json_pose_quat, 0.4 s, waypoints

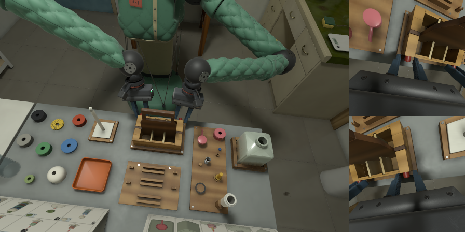R 697 61 836, 38 15 -91, -2 -98 -17, 32. L 703 218 838, 37 -17 -91, -3 -98 17, 32. Base. Camera 1087 185 1485, -52 1 -86, -7 100 5
{"right": {"position": [0.697, 0.061, 0.836], "rotation": [0.084, -0.977, 0.025, -0.193], "gripper": 0.032}, "left": {"position": [0.703, 0.218, 0.838], "rotation": [0.088, 0.978, 0.001, 0.187], "gripper": 0.032}, "base": [0.000, 0.000, 0.000]}

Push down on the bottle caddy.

{"right": {"position": [0.667, 0.050, 0.882], "rotation": [0.084, -0.977, 0.025, -0.194]}, "left": {"position": [0.673, 0.230, 0.884], "rotation": [0.089, 0.978, 0.002, 0.187]}}
